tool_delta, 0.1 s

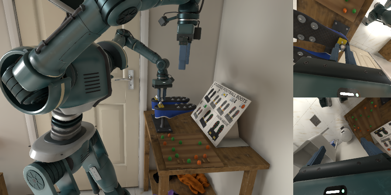R 128 95 656, 0 100 0, 28 0 96, 110. L 98 379 1110, 1 100 -1, -95 0 -31, 19. Base. Camera 583, 1 32 95, 100 -2 0

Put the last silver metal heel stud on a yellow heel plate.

R500500500 L498500500500499499481 B500500500
